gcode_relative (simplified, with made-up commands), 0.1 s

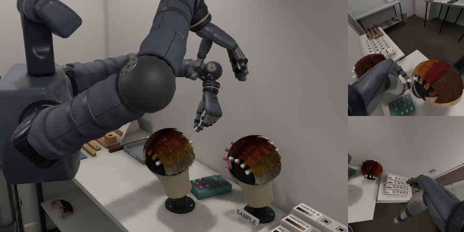R 487 -149 619, 0 0 -100, 100 0 0, 96, tips 15 -12 123, 21 106 124, 4 106 125, -13 107 122, -28 104 102. L 547 197 329, -42 7 -91, -20 97 16, 0, tips 15 -37 124, 16 -58 125, 6 -45 62, -10 -42 56, -22 -42 51. Base. Camera 189 -1001 849, 20 91 -36, 98 -21 3

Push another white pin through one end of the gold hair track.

T2 G91 G1 X-2.3 Y-0.1 Z-0.8 A0.2 B0.7 C0.1 S0.0
